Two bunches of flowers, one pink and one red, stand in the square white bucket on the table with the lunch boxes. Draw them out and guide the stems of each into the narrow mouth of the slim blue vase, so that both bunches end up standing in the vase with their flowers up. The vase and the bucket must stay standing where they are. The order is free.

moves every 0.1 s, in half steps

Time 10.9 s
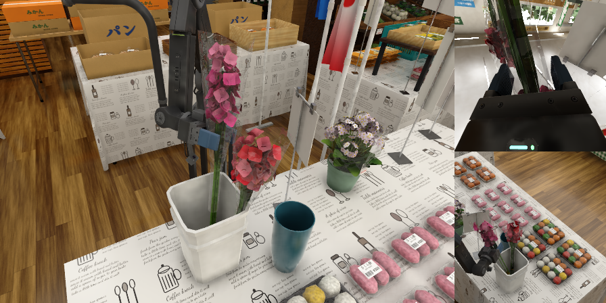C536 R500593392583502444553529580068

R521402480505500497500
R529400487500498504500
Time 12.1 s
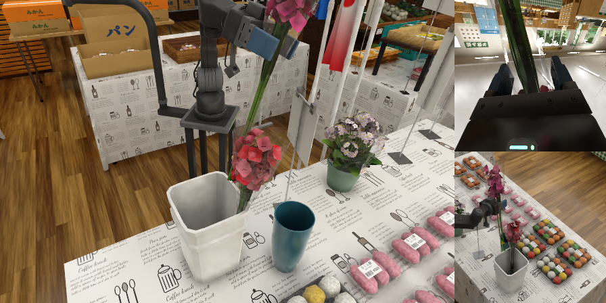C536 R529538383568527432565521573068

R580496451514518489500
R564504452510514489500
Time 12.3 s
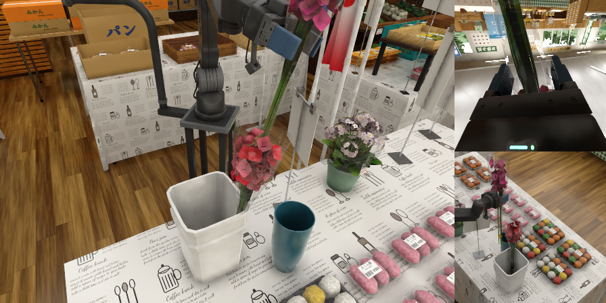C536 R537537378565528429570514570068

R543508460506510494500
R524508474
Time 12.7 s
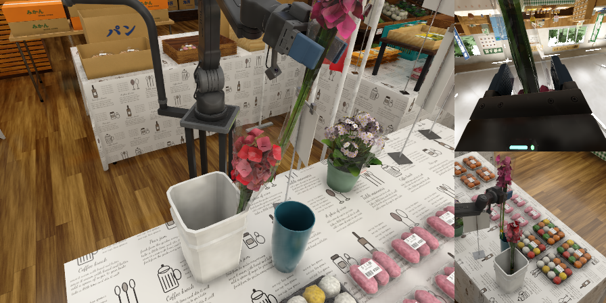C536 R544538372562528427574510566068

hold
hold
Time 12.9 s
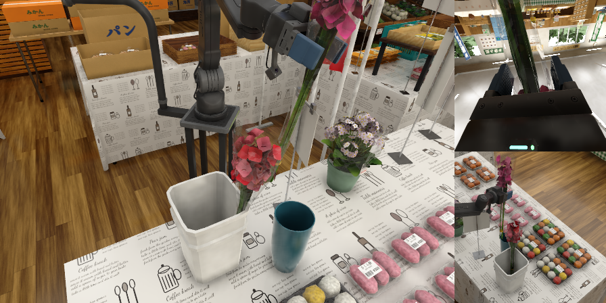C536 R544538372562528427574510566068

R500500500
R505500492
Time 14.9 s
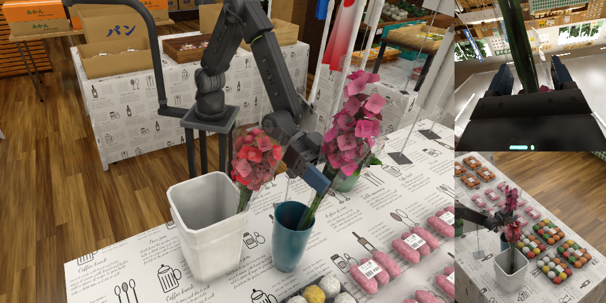C536 R557599358556524421581505559069

R498536501
R500524500
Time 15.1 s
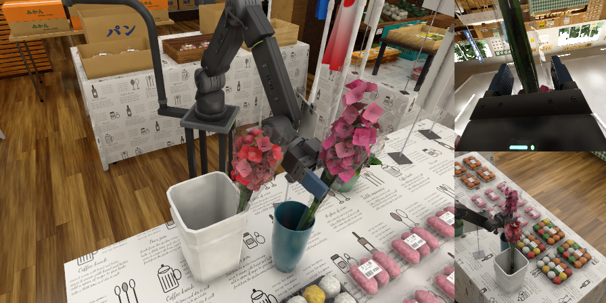C536 R557603358556524421581505559069

R500510500
hold
hold
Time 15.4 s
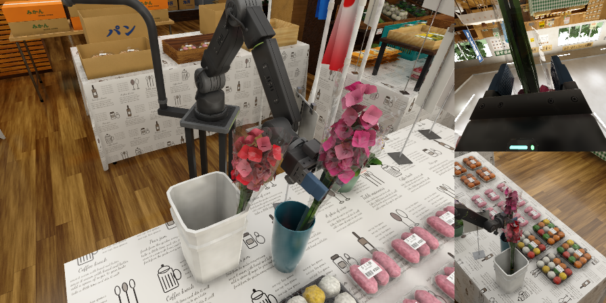C536 R557603358556524421581505559068

R500504500500500500510
R500504500500500500509
hold
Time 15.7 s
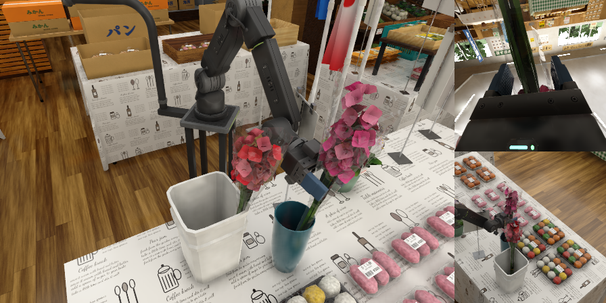C536 R557603358556524421581505559070

hold
hold
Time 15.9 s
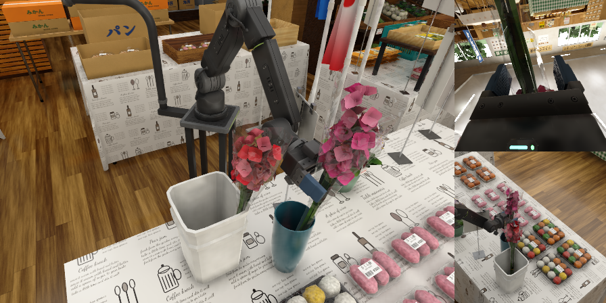C536 R557603358556524421581505559077

hold
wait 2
R493498511500500500509
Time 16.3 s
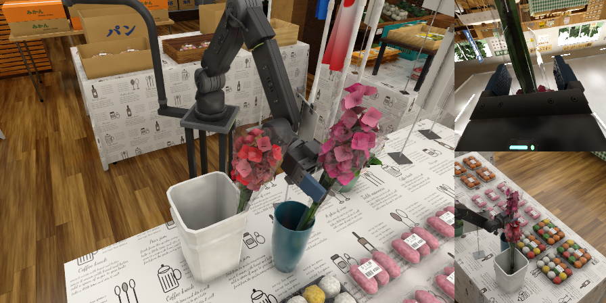C536 R556603358556524421581505559077

R480500524500498500500
R464518538500496500500
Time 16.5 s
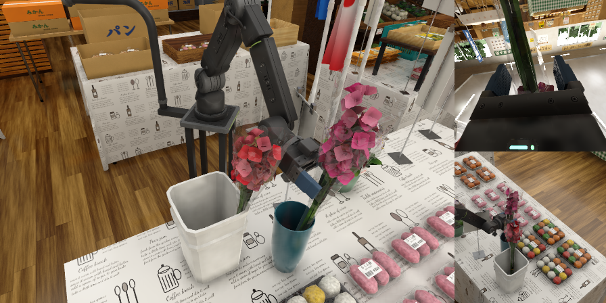C536 R555603361556524421581505559077

R451542543500494500500
R444562543
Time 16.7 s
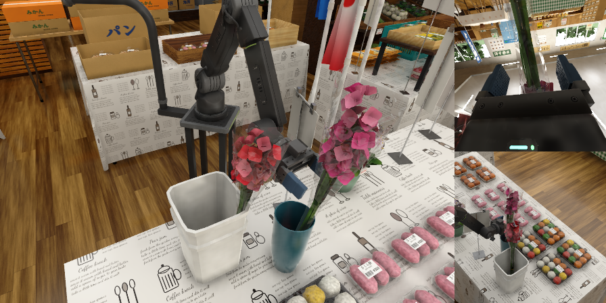C536 R548609366558524422579505561086

R442570542501500502500
R443568544503510505500
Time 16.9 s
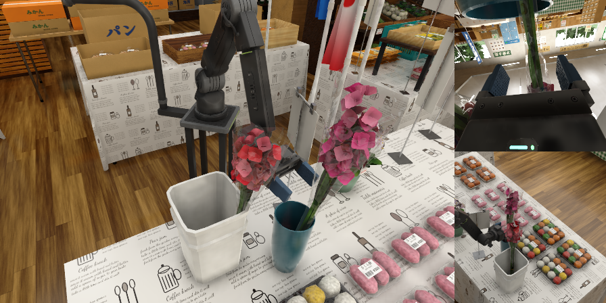C536 R542616371557525422580505560086

R448552545505520509500
R454524544503528510500
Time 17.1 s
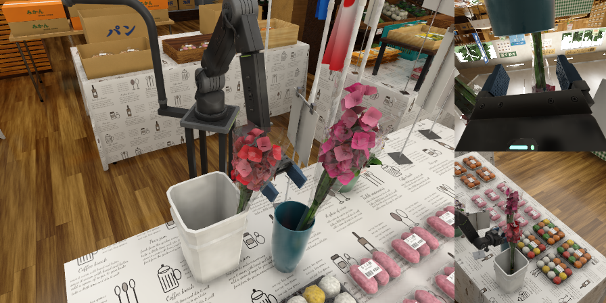C536 R537621376550528418584507553086

R458494542499534510500
R458478535495536508500
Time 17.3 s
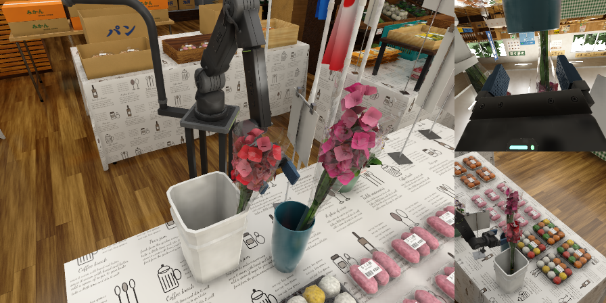C536 R532620380538529412590510542086

R456476524493536504500
R454478509490534503500
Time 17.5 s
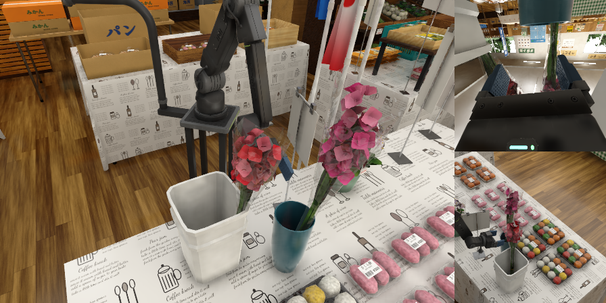C536 R527617382526527407595513530086

R451480497488534503500
R454484486488534503500
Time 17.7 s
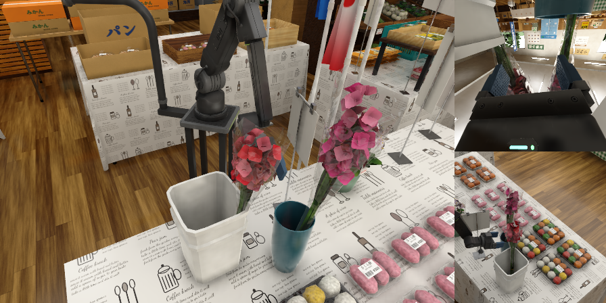C536 R522615381514522404597515518086

R455486480488534503500
R459488475488534503500
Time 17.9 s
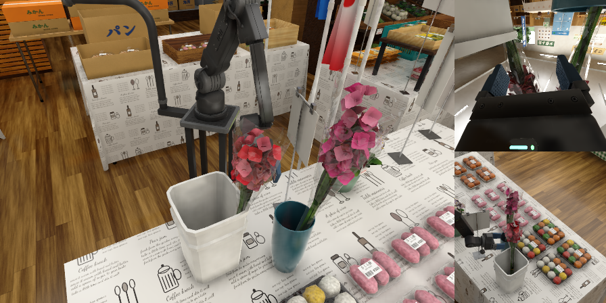C536 R518614379502518402599516505086

R464488475489530502500
R474490481492522502500
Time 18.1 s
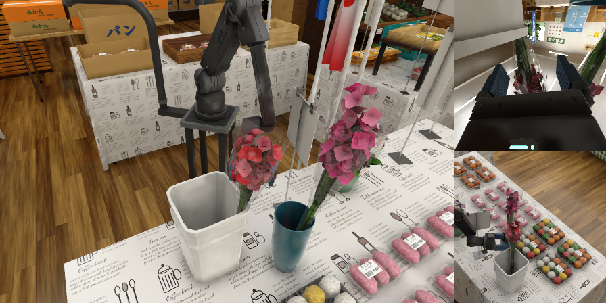C536 R514612376492515401598517494086

R483494487494514501500
R491498494496508500500
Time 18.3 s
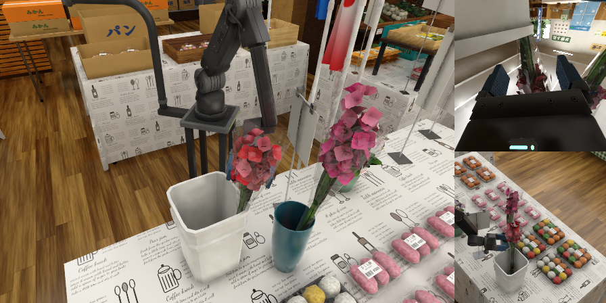C536 R513612375487513402598517490086

hold
hold
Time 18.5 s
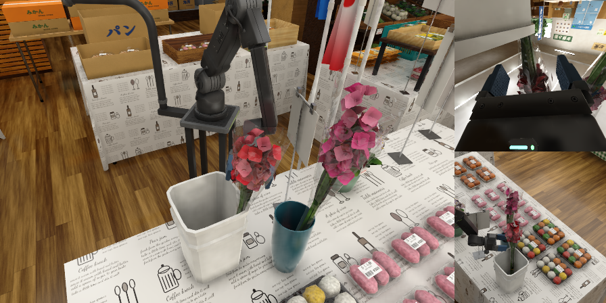C536 R513612375487512402598517489086

R499500491500500500496
R498502480
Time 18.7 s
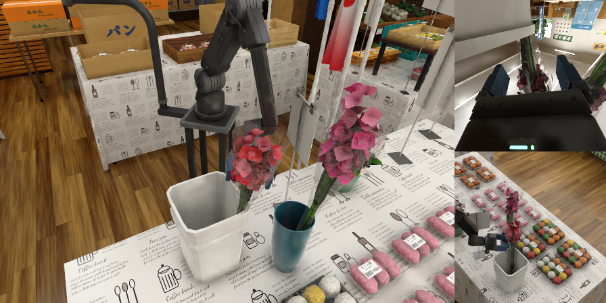C536 R512612374486512402598517489086

R495504465
R496506458
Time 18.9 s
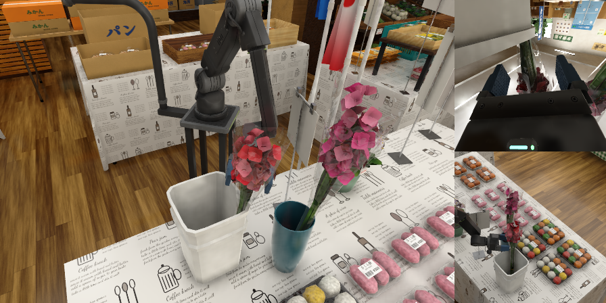C536 R512613370486512402598517489082

R494506455500500500496
R494506455500500500496
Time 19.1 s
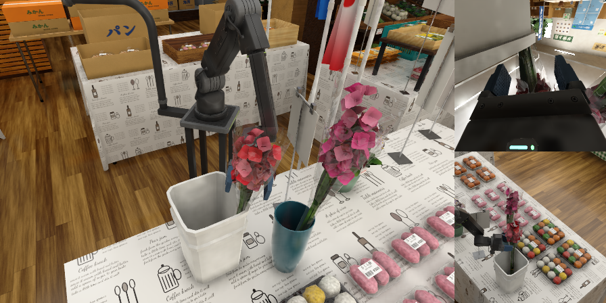C536 R511613365486512402598517489078

R496504463500500500496
R496504474500500500496
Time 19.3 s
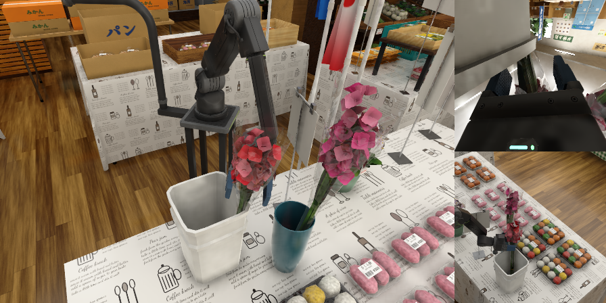C536 R511614362486512402598517488074

R497502488500500500496
R500500496500500500496
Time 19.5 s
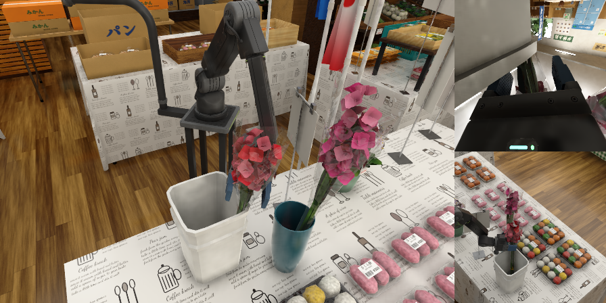C536 R511614361486512402598517488071

R500500500500500500496
R500500500500500500496
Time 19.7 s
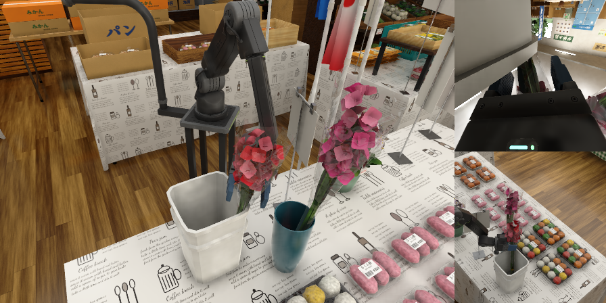C536 R510614360486512402598517488067

R500500500502500499496
R503502501502500499496
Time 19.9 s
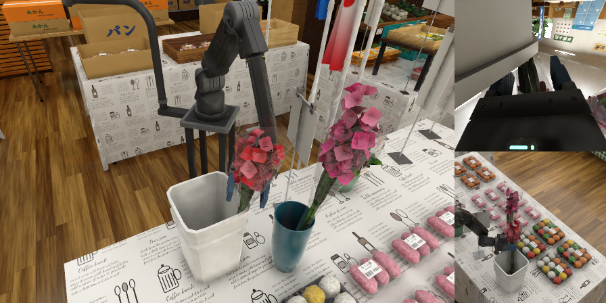C536 R510614360486512402598517488066

hold
R503500501500498500496
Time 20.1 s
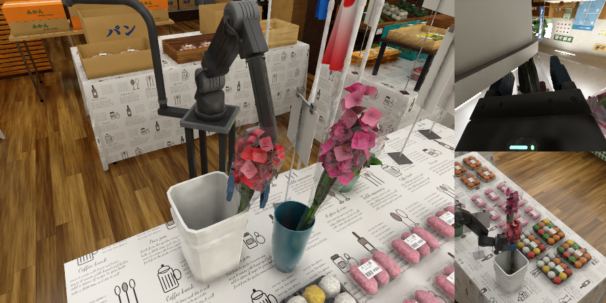C536 R511614360486512402598517488066

hold
R500500500500500500500
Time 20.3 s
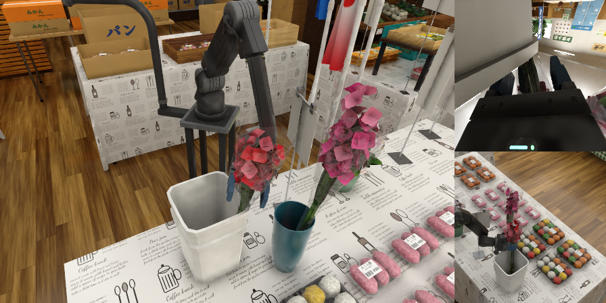C536 R511614360487512402598518489066

hold
hold
R498486501
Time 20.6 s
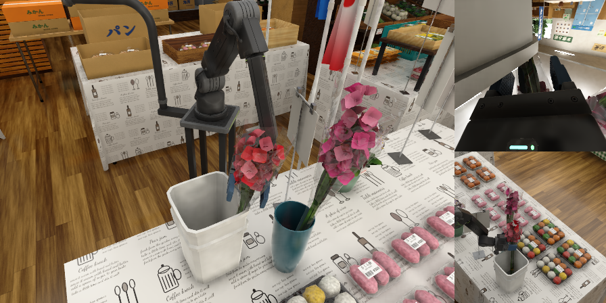C536 R511614360487512402598518489066

R497466502
R490440503500502504500
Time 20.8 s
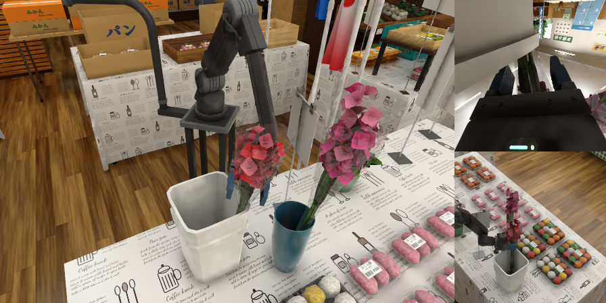C536 R510611361487512402598517489066

R488420503502502508500
R491404501504500507500
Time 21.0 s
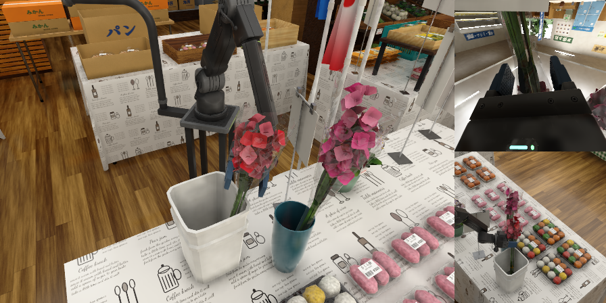C536 R509603361485513402597520488066

R501396497504498507500
R509394495507496508500
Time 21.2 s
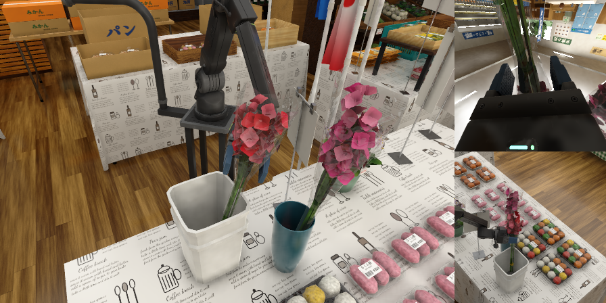C536 R509592361486514402597523489066

R513396494509494506500
R516396495508490505500
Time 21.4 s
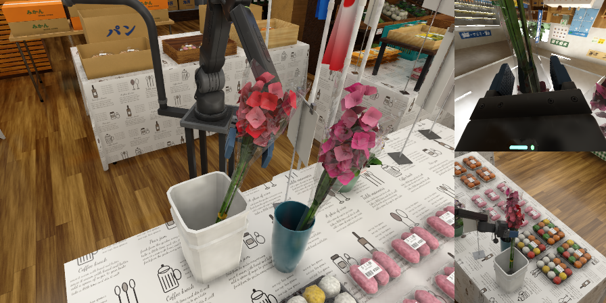C536 R510581360487518402596526492066

R519396496505486504500
R522394498501480502500
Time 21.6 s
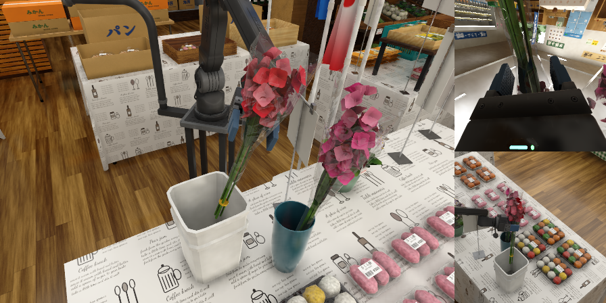C536 R512570360492520402596527497066

R528396500496478498500
R539404502491474494500
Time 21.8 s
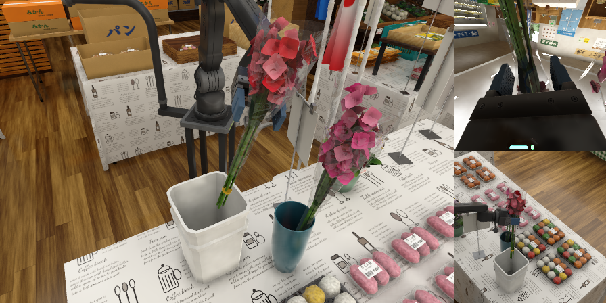C536 R515559360500519402596526505066

R547416504488472488500
R549440508489472486500
